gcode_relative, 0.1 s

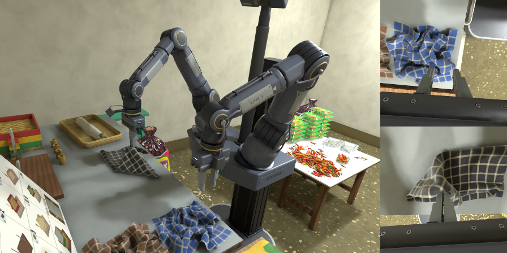R 487 -133 890, 0 5 -100, 1 -100 -5, 2. L 428 261 913, 0 0 -100, -100 0 0, 34. Base. Camera 904 759 1390, -57 -72 -39, -80 59 7

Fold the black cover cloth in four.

T1 G91 G1 X0.6 Y5.2 Z-1.3 A0.0 B0.0 C0.0 S0.8
